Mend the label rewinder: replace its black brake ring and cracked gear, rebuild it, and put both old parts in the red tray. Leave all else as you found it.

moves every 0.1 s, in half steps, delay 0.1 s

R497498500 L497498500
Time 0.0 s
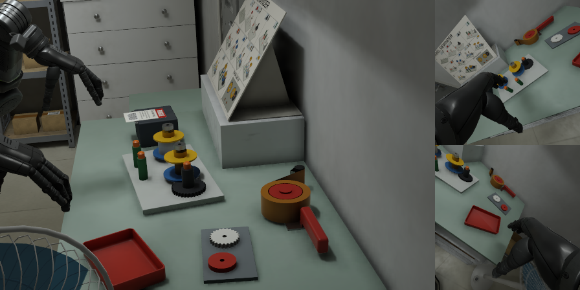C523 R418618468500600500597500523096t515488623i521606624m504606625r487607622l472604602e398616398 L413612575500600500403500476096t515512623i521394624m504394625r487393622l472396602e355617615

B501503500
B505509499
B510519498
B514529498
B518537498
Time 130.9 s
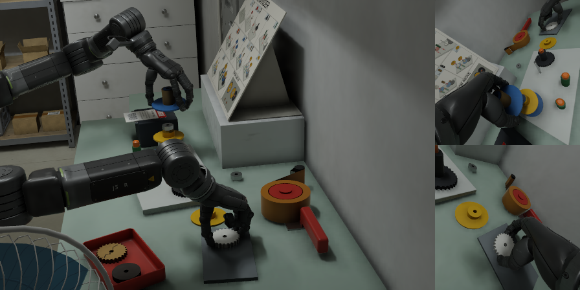C523 R498663511500600500583500555050t516514624i523579625m506579625r490540562l479539556e405616470 L462629617500600500409500541081t515499624i521404627m504402626r488404622l473404607e396614684

R482462542r500500497l500500498e501476506
R474458569
R469452585r500501497l500501498
R465450592
R465448597
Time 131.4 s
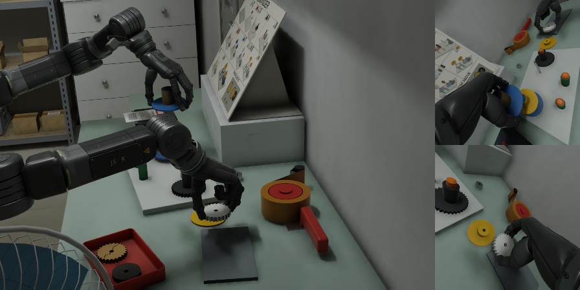C523 R493653525500600500583500555050t516514624i523579625m506579625r490540558l479540553e405611472 L462629618500600500409500541081t515499624i521404627m504402626r488404622l473404607e395613684

R463448596r500501499l500501498e516466528
R463448596e515458532
R463450596
R463456598r499501499l500501500
R462462600
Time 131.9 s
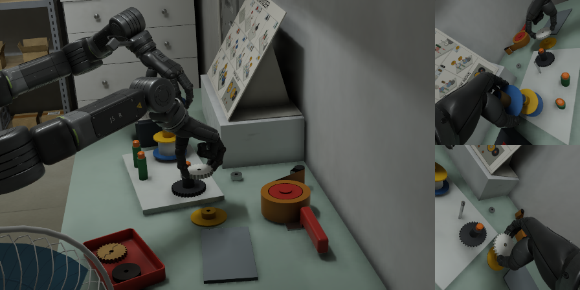C523 R484641549500600500583500555050t516514624i523579625m506579625r490541557l478541551e409602478 L462629617500600500409500541081t515499624i521404627m504402626r488404622l473404607e395613684

R460470603e523466551
R461480602e522466556 Lt502471499r500504501
R462488600e523470559
R469500585e520480552
R475508564
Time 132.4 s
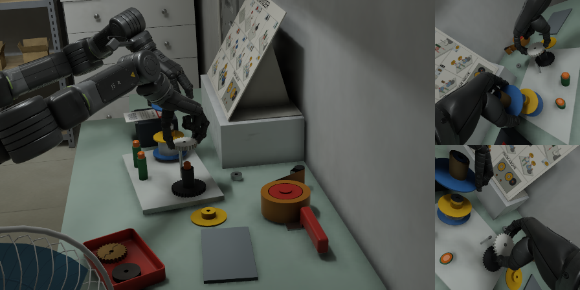C523 R475636575500600500583500555050t516514624i523579625m506579625r490542556l478542551e414594491 L462629618500600500409500541081t515499624i521404627m504402626r487404622l473404607e396614684

R483512538
hold
hold
R498498499
hold
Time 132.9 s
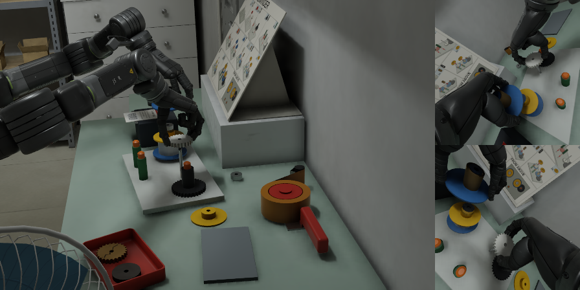C523 R472638581500600500583500555050t516514624i523579625m506579625r490542556l478542551e416592497 L462629618500600500409500541081t516499624i521404627m504402626r487404622l473404607e396614684

hold
R497500500
R496504499
R496506499
R497506500
R497506500
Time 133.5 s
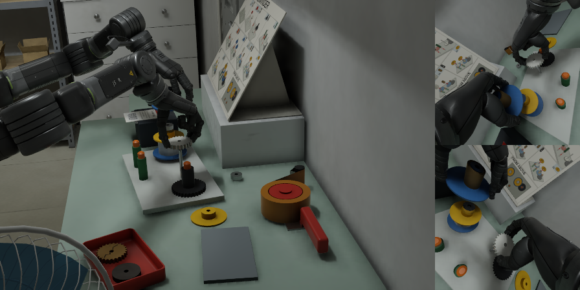C523 R472639581500600500583500555050t516514624i523579625m506579625r490542556l478542551e416593496 L462629618500600500409500541081t516499624i521404627m504402626r487404622l473404607e396614684

R497506500 Lt500471498i498507501m501509500r501503500
R497504500
hold
hold
hold
R497522500
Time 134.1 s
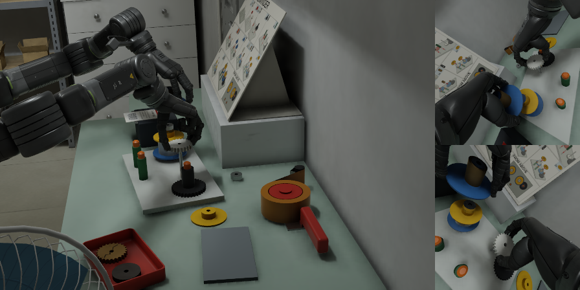C523 R472641581500600500583500555050t516514624i523579625m506579625r490542556l478542551e417594496 L462629618500600500409500541081t515499624i521404627m504402626r488404622l473404607e396614684

R497546500
R497568500e512522501
R499570502e512522504
R497566500 Lt499471498i500508501
R497554500
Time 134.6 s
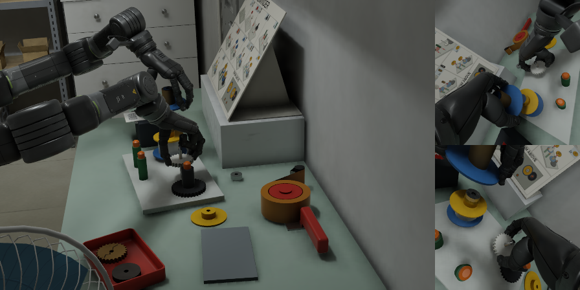C523 R472653581500600500583500555050t515514624i523579625m506579625r490542556l478542551e418597496 L462629618500600500409500541081t515499624i521403627m504402626r488404622l473404607e396613684

R497532500
R497514500t500511499i500494500m500494499r500501499
Rt500504500i500498500m500498500r500501500
R497496500t500499500i500501500m500501500r500499500
R497494500t500499500i500501500m500501500r500499500
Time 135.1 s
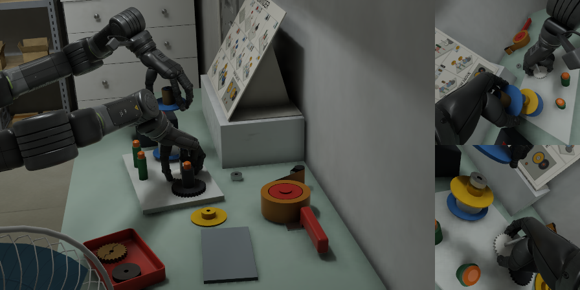C523 R472661581500600500583500556050t515514624i524579625m506579625r490543556l478542551e420601496 L462629618500600500409500541081t514499624i521404627m504402626r488404622l473404607e396613684

R498488499t500498500i500502500m500502500
R498472499t500498500i500503500m500502500
R499452502t500495500i500506500m500506500r500500501l500499501
R499432502t500494500i500506500m500506500r500498503l500500503e491472505
R497418500m500505500r500499506l500499504e488466506
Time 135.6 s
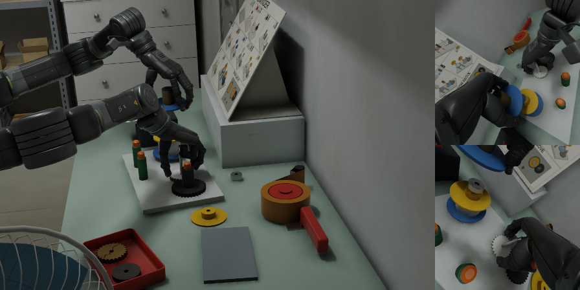C523 R472656581500600500583500555058t515510624i524583625m506583625r490542557l478542551e419599495 L462629618500600500409500541081t514499624i521404627m504402626r488404622l473404607e396613684

R497416500i500502500r500499504l501498506e491470508
R500424497t500504500i500497500m500497500r500500507l501498506e492476507
R507444478t500510500i500491500m500491500e491488493 Lt501471499
R517466452t500512500i500488500m500488500e487500477 L500502497
R527482427t500503500i500499500m500499500 L503500480500494500500
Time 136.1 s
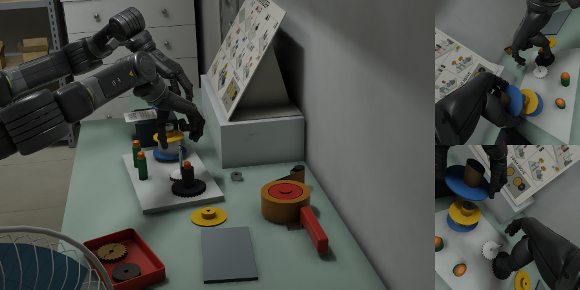C523 R472638580500600500583500555059t515510624i524584625m506584625r490540565l478539559e416593495 L462629618500600500409500541081t514499624i521404627m504402626r488404622l473404607e396613684

R532498411t500507499i500497499m500497499r500500498l500500498 L508504458500490500500
R534506405t500502500i500497500m500497500r500500499l501500500 L512508436500484500500
R534514405t500503500r501500500 L516512418500480500500
R533526409t500501500i500499500m500499500r500500501l500500501e486528463 L518514410501478498500
R531538415t500508499i499497499m500497499r500500499l500500499 L519514408501478498500
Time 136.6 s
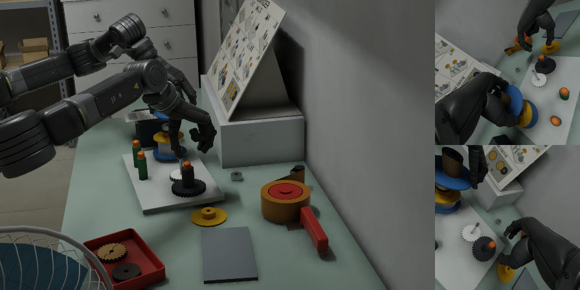C523 R481638558500600500583500555042t515518624i524576625m506576625r490540565l479539559e412599484 L465631606499600500405499532081t514499625i521404627m504402626r488404622l473404607e401612675

R527548427t500501500i500499500m500499500r499500500l500499500 L518514410501478498500
R523554439t500505500i500496500m500496500r500500499l500500499 L516514416500480500500e521488412
R516548454t500496501i500501501m500500501r500500501l500500501 L513512431498484499500t502471498i498507501
R509536469 L510510449498486499500
R504516485m500502500 L506516469500488497500
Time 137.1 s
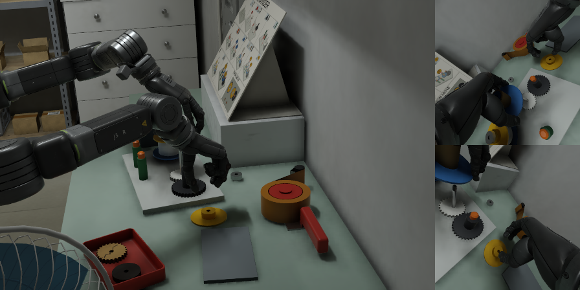C523 R488650540500600500583500556035t515522624i524573625m506573625r490540565l479539559e408607476 L470636584499600500401499514081t515499624i521404627m504402626r488404622l473404607e407609654

Rt500499500 L502522481501490498500e503498474
L499516494e500496490
L498504499e499496494
hold
hold
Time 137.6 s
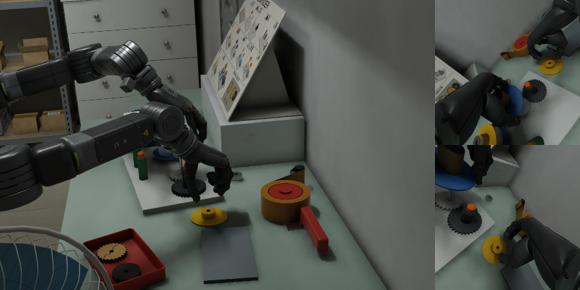C523 R489653538500600500583500555040t515519625i523575626m506575625r490540566l479539560e408608475 L471640579500600501400500508081t516499624i521403627m504402626r488404622l473404607e408609648

hold
hold
R498520503 L496500505488500499500
R496542502 L495502506480500497500
R496554502 L497506508483500499500
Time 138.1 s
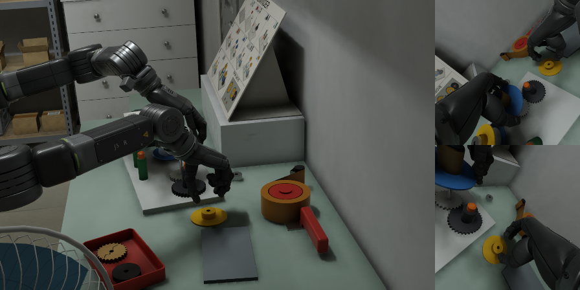C523 R489655538500600500583500555040t515519625i523575626m506575625r490540566l479539560e408608475 L471640579500600496400501508081t516499624i521403627m504402626r488404622l473404607e408609649

R499544502t500504500i500496500m500498500e503510500 L496506502493500499500
R497528500t500506500i500494500m500495500e503504502 L497506498t500471498i500507501r500504500
R497510500i500494500 L497506500
R496502502t500505500i500494500m500495500
Rt500505500i500494500m500495500 L498502503
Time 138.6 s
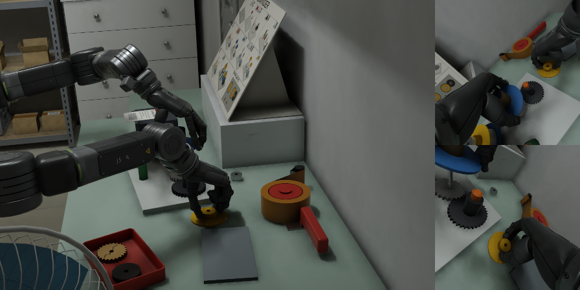C523 R489664538500600500583500555030t515525625i523569626m506570625r490540566l479539560e408611475 L471642579501600491400502508081t515499624i521403627m504402626r487404622l473404607e408612653

R499498502t500505500i500494500m500495500
Rt500500499i500499499m500495500
Rt500505499i500496499m500499500
Rt501511497i499494498m500498498r500500498l500500498
Rt501516496i499492498m500497498r500500497l501500497
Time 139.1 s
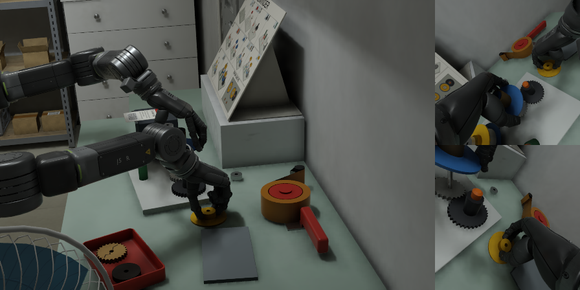C523 R489664538500600500583500555025t515525625i524566626m506566626r490540566l479539560e409611475 L471643579501600491400502507081t515499624i521403627m504402626r487404622l473404607e408613653

Rt501513497i499494498 Lt499471498r501505501
Ri499493498r500500497l501501497
Rr500500497 L496508502
Rt502512497m500496499l500500498 L496530502
Ri499492498r500500497l500500498 L496552502i499507501r500504500
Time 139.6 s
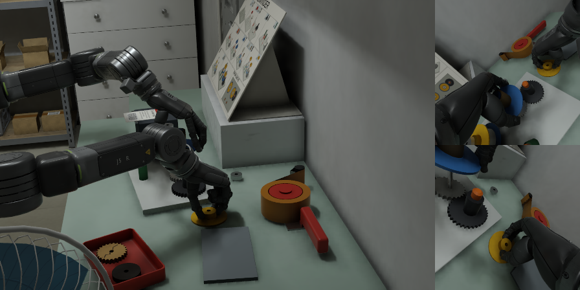C523 R489664538500600500583500555024t514527624i524566625m506566625r490540561l479540555e408611475 L471644579501600491400502507081t515499624i521404627m504402626r488404622l473404607e408613653

Rl500500498 L499560502
Rt503513497r500501497l500501498 L499560502
Rm500495498l500501498 L499552502
Rr500501498l500501498 L496538502
Rt502514497r500501498 L498522503
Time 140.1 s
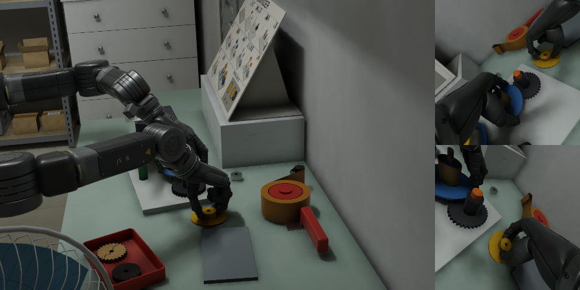C523 R489664538500600500583500555024t515527624i524566626m506566625r490541558l478541552e408611475 L471659579501600491400502508081t514499624i521403627m504402626r487404622l473404607e408621655

Ri499491498l500501499 Lt500485500i499503501m501505500r500502500
Lt501500500i500499500m500501500r500500501
Rt502514496r499502499 L497494500t500501500m500499500r500499500l500499500
L497492500t500501500i500499499m500498500r500498500l500498499
L497482500t499501500m500498500r500497500l500497499e501486498
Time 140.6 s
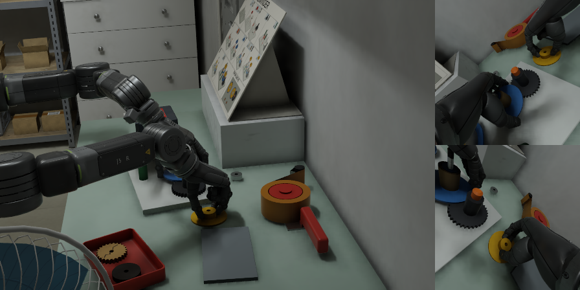C523 R489664538500600500583500555023t515527624i524566626m506566625r490542556l478542551e408611475 L471660579501600491400502507085t515501624i521402627m504400626r487403622l473405607e408623655

L496468502t500502500m500497500r500497500l500496498
Rt502515496i498490497 L498448503t500511499i500494499m500495500r500492500l499492496
L499426502i500491498
R497492500 L497418500i500491498m500497500
R497480500 L496420502
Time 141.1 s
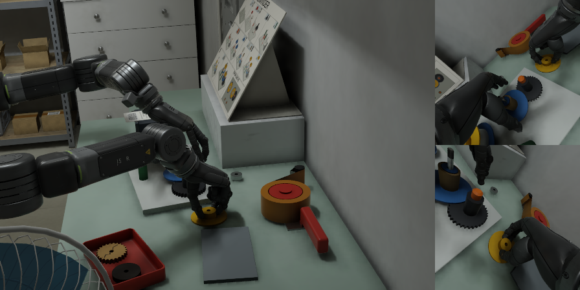C523 R489664538500600500583500555023t515527624i524566626m506566625r490543556l478542551e409612475 L471649579501600491400502507096t515512623i521398625m504395626r487394622l472397603e408617654

R494460511 L489432514500502500500i500497499
R489442527 L477448535500506500500e489472530
R483424545 L463466560503510500500r501499500
R477410555e507454526 L450478580503510500500
R473408563 L442488590503512500500
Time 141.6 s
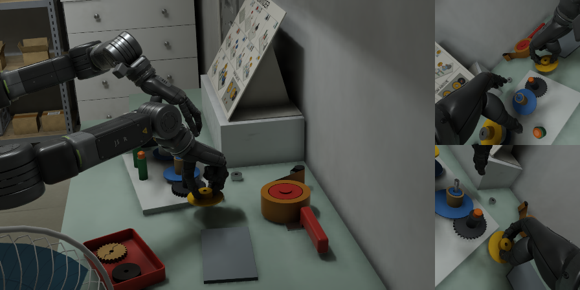C523 R487651544500600500583500555023t515527624i524566626m506566625r490543556l478542551e409608476 L466635587501600492401502512096t515513623i521394624m504394626r487393622l472396602e406610660

R471418569 L441490591503512500500
R467438581 L440490590504512501500
R461458594e519462548 L440490590503512502500e452506587
R458476602e521464554 L441490591503512502500e446506585
R457486603e521468557 L440488593504512501500e440508583
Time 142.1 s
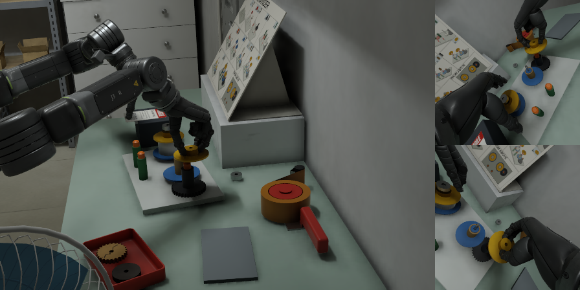C523 R479636564500600500583500555023t515527624i524566626m506566625r490543556l478542551e412597485 L451633609500600494402502522096t515513623i521394624m504394626r488393622l472396602e396612683

R464500588500498500500e520480552 L441490591504512501500e438514576
R472510565e518488539 L441490591504512501500e433514572
R482514539 L441490591503514502500e427518570
L441490588503514502500e421512565
R498502503 L443490585504512501500e420516559
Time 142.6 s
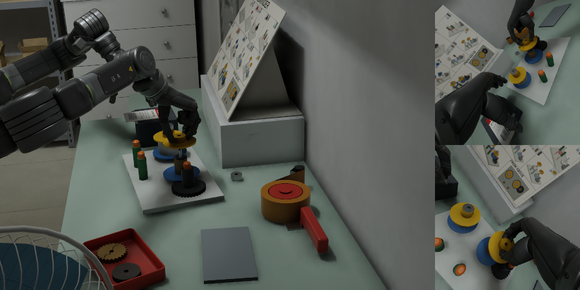C523 R472637581500600500583500556023t515527624i524566626m506566625r490543556l478542551e416592496 L437631633500600497406501533096t515513623i521394624m504394626r488393622l472396602e379615703

L446488582503510500500
L452492571502510501500
L463494557502508501500
L476494534
L489496514502502501500
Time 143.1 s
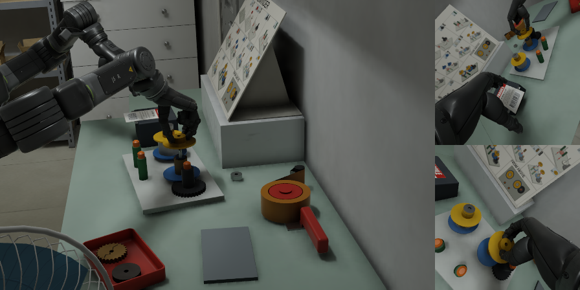C523 R472637582500600500583500556023t515527624i524566626m506566625r490543556l478542551e416592497 L425629651500600499409501541096t515513623i521394624m504394626r488393622l472396602e360619714

hold
hold
hold
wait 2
R498496496 L498498496
hold
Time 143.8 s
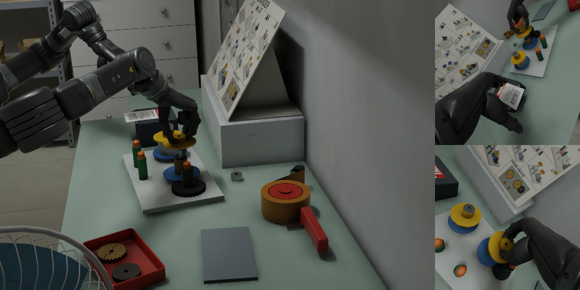C523 R472637582500600500583500556023t515527624i524566626m506566625r490543556l478542551e416592497 L424629652500600500409500541096t515513623i521394624m504394626r488393622l472396602e359619715

hold
hold
R498502499
R498504499
R498508499
R497508498
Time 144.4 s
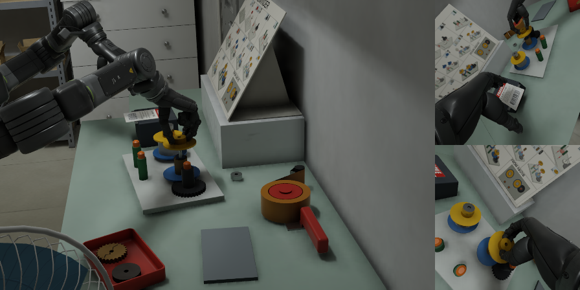C523 R472638581500600500583500556023t515527624i524566626m506566625r490543556l478542551e416592496 L424629652500600500409500541096t515513623i521394624m504394626r488393622l472396602e359619715

R497508498
R498506499
hold
hold
hold
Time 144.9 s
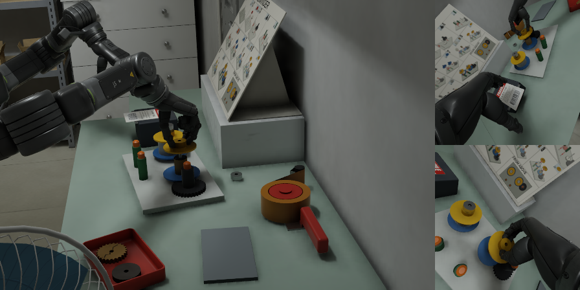C523 R472640581500600500583500556023t515527624i524566626m506566625r490543556l478542551e417593496 L424629652500600500409500541096t515513623i521394624m504394626r488393622l472396602e359619715

R498510499
R498522499
R497528498
R497524498
R498516499
R498508499t502511497i499492498m500496499
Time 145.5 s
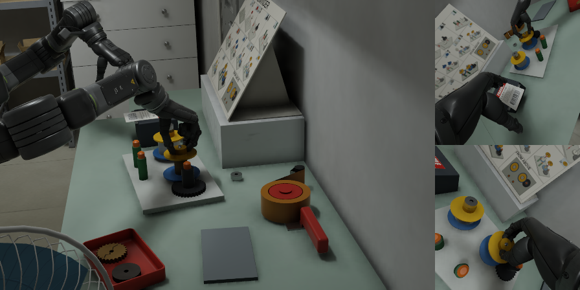C523 R472645581500600500583500556023t515527624i524566626m506566625r490543556l478542551e417595496 L425629652500600500409500541096t515513623i521394624m504394626r488393622l472396602e359619715

Rt501504499i499497499m500499499
Rt500499500i500501500m500501500
R498494499t500499500i500502500m500502500
R498490499t500499500i500502500m500502500
R498482499t500498500i500502500m500503500
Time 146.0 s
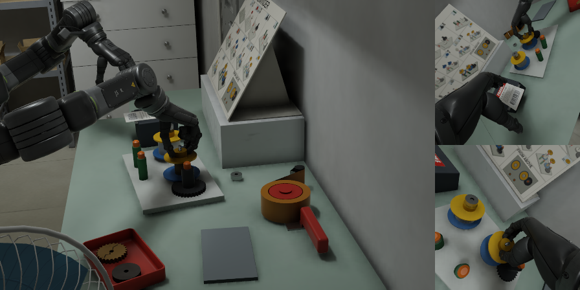C523 R472646581500600500583500556027t515525624i524567626m506567625r490543556l478542551e418596496 L424629652500600500409500541096t515513623i521394624m504394626r488393622l472396602e359619715

R498476499t500495500i500506500m500505500r500499501l500499501
R498466499t500494500i500507500m500506501r500499502l500500503e493484502
R498460499t500498500i500502500m500501501r500498506l500499504
R506462499500494500500m500500501r500499504l501498506
R513470500500488500500t500501500m500499500r501497504
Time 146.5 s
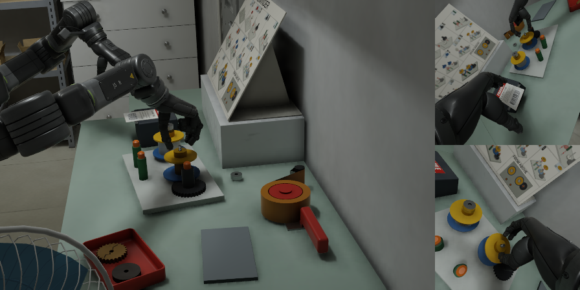C523 R472640581500600500583500556038t515520624i524574626m506573625r490542558l478541553e416593496 L424629652500600500409500541096t515513623i521394624m504394626r488393622l472396602e359619715

R530484501500484500500r500498503l501500502
R544494502500484500500r500499503l500500502
R556500503502484501500r500500502
R556500503500482500500r500500502
R544504502501482498500r500501502
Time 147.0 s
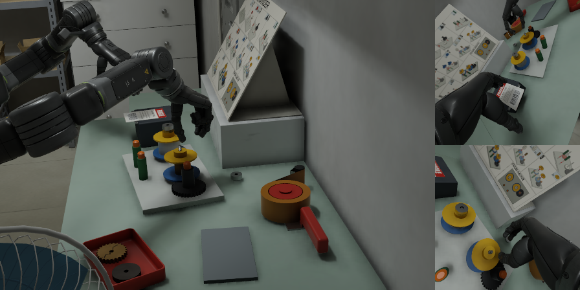C523 R481636582500600500575500566036t515521624i524572626m506572625r490539564l478540559e420596500 L425629652500600500409500541096t515513623i521394624m504394626r488393622l472396602e359619715

R532512502501480498500l501499501e517518524
R536528500501480498500
R547540501500478500500
R560554504500474500500
R565556505500470500500
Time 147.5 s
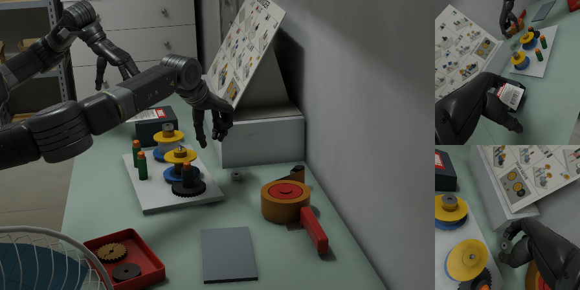C523 R492642583500600500562500578036t515521624i524572626m506572625r490540566l479539560e425603507 L424629652500600500409500541096t515513623i521394624m504394626r488393622l472396602e359619715

R554550502501472498500
R540536501501478498500
R518516499
R506504499
hold
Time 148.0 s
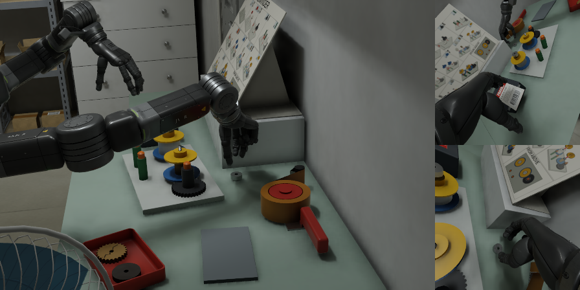C523 R505653584499600500545500589036t515521624i524572626m506572625r490540566l479539560e430614521 L425629652500600500409500541096t515513623i521394624m504394626r488393622l472396602e359619715

hold
hold
R500522497
R501546496
R501556496
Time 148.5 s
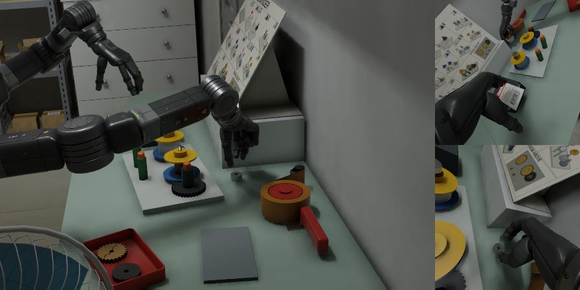C523 R505656584500600500545500589036t515521624i524572626m506572625r490540566l479539560e431615521 L424629652500600500409500541096t515513623i521394624m504394626r488393622l472396602e359619715

R498548496t500503500i500496500m500497500e502520497 L500498497
R497530498t500505500i500493500m500495500
R497514498t500505500m500495500
Rt500505500i499493500m500495500
R498500499t500504500i499493500m500495500
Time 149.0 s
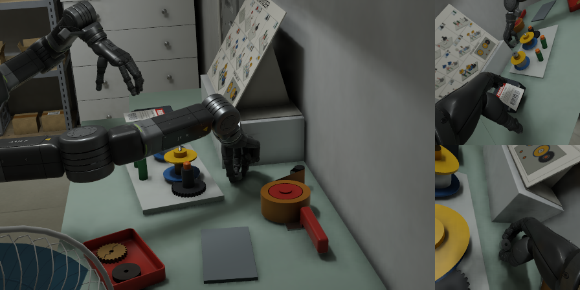C523 R505665583500600500545500589025t515526624i524566626m506567625r490540566l479539560e431619520 L425629652500600500409500541096t515513623i521394624m504394626r488393622l472396602e359619715

Rt500502500i500498500m500495500
Rt500500499i500499499m500494500
Rt500507498i499495498m500498498l500500499
Rt501512497i499492498m500497498r500500497l500500498
Rt501513497l501500497
Rm500496499r500500497
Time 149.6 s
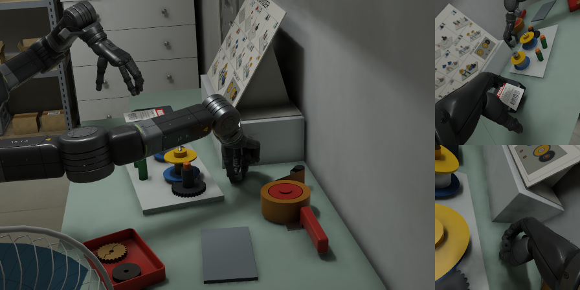C523 R505665583500600500545500589021t515526624i524562626m507564625r490540565l479539559e431619520 L425629652500600500409500541096t515513623i521394624m504394626r488393622l472396602e359619715

Rr500500497l501501497
R498492499r500500497
R498480499r500500497l500500498
R491462498500494500500r500500497l500500498
R481444498500486500500
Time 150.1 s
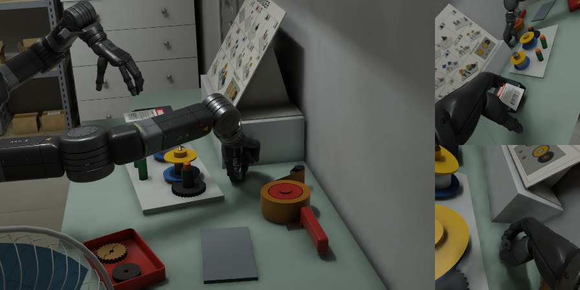C523 R505664583500600500545500589021t515527624i524562626m507564626r490540561l479540555e431619520 L425629652500600500409500541096t515513623i521394624m504394626r488393622l472396602e359619715

R467428497501478498500m499495498r500501497l500501498
R452418496501474498500
R444414494500472500500e490460480
R438420495499470502500t502512498i499493498r499501499l500501499
R441434494499474502500t502513497i498492498m500495498
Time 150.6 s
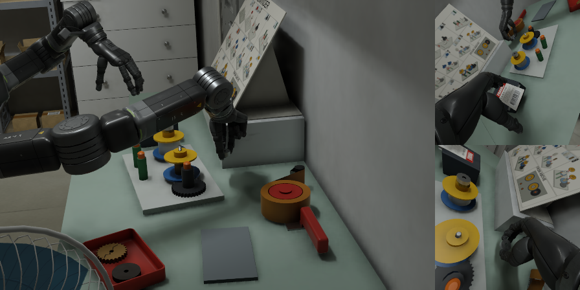C523 R497646583500600500529500596021t515527624i524562626m506564625r490541557l479540552e429611516 L425629652500600500409500541096t515513623i521394624m504394626r488393622l472396602e359619715

R451448494500480500500t502515496i498491497m500494497r500502499l500501499
R458468495500484500500
R462484496502484501500t502515496
R455494495502484501500
R441498494500484500500m500494498e492500465
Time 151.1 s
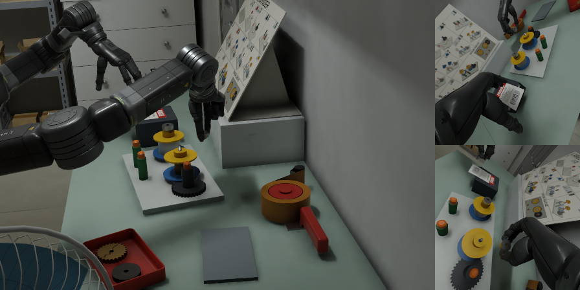C523 R485636582501600500511500599020t515527624i524562626m506564625r490543556l478542551e427607511 L425629652500600500409500541096t515513623i521394624m504394626r488393622l472396602e359619715

R435502495500484500500e487500459
R445510495500482500500
R465514496500486503500
R484508498
hold
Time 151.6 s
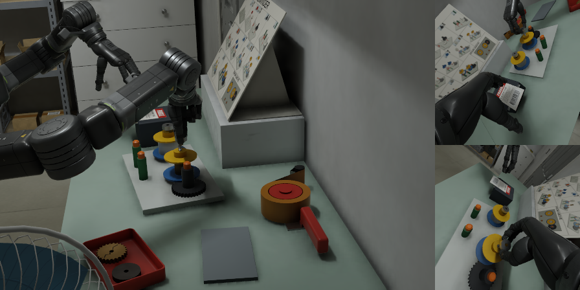C523 R472638581500600500497500600020t515527624i524562626m506564625r490543556l478542551e425608503 L424629652500600500409500541096t515513623i521394624m504394626r488393622l472396602e359619715

hold
hold
R497500500
R496502502
R496506502
R498506499
